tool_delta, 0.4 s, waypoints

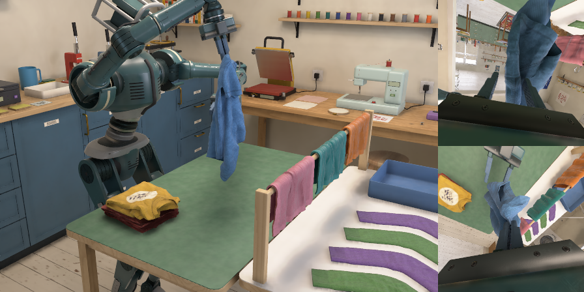R 22 218 1498, 27 96 -9, 90 -22 38, 4. L 5 419 1557, -24 14 -96, 97 0 -24, 52. Base. Camera 1534, 0 33 94, 100 0 0

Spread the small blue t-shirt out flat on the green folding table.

R500500500500500500497 L500501499500500500462 B500500500
